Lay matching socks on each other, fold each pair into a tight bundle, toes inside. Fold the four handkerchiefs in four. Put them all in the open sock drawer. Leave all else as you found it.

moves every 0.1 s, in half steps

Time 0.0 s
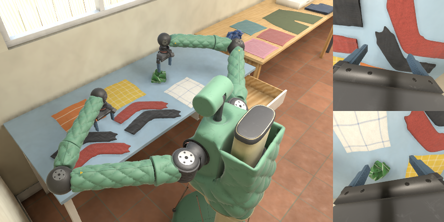C541 R491749659500600500439500421110e616714671 L405771537500600499439499421110e390732413

R500496497500500500497 L502498499500500500497
R503500487500502500500 L507500502
R506508472500508500492 L515502506500500500492
R512520452500514500500 L527504514
R516528433500518500494 L539506523500498500494
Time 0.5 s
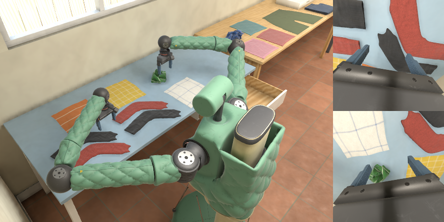C541 R493752652500600500433500425096e616714671 L409772539500600499439499421096e389732415

R517532422500520500500 L548508528
R517532419500522500494e491502502 L548508528500498500494
R516534415500524500500e488498502 L548510528
R518534417500524500494e486496501 L547510526502498499494
R516534418500524500500e481498502 L547510526
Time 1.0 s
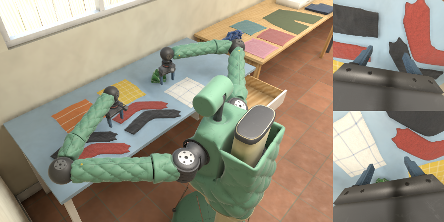C541 R496761634500600500421500439084e617714671 L420774546500600499440499420084e387732425

R517534419498524501493e481500502 L545510528500498500493
R516536418498526501500e477500503 L547512529500498500500
R517536422500528500492e471496503 L545512528501498502492
R515536423500530500500 L546512525503498500500
R513534427500532500492 L542512523502498499492
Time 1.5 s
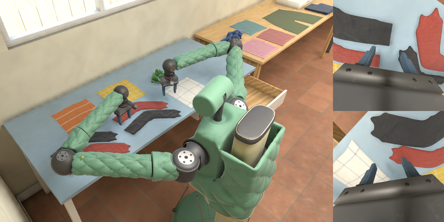C541 R501771612500600501407500462061e612713671 L433778554500600500442500419061e386732437

R513532436498532501500 L536512520e497502538
R512532444497530500494 L532514518500496500494
R509530457499528498500 L524514514
R505532465500528500497 L522518511500498500497
R504546466500524500500e471506505 L518528509502498499500
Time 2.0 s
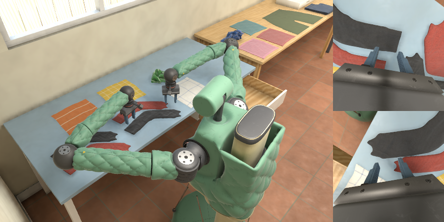C541 R503781600500600500401500488052e606713672 L440783559500600500443500418052e386732445

R505564465500518500500e464514506 L520542509
R505564471500514500500e464518506 L519548508
R502550480500512500500 L514546504
R501526489 L506530501
R502510493500502500497 L503514497500498500497
